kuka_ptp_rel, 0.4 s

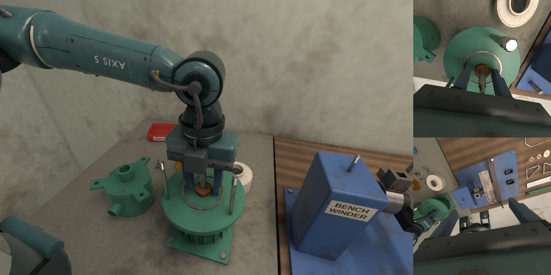R joints 152 29 -123 76 -41 107 -142, 423 -201 382, 0 0 -100, 0 -100 0, 110. L joints 128 39 -110 125 -63 78 -97, 332 124 141, 0 0 -100, 10 -100 1, 44. Torso joints 293. Base. Head 21 34. Camera 112 32 419, 77 30 -57, 36 -93 0

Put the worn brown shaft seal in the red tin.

L: GRIP(4.2)
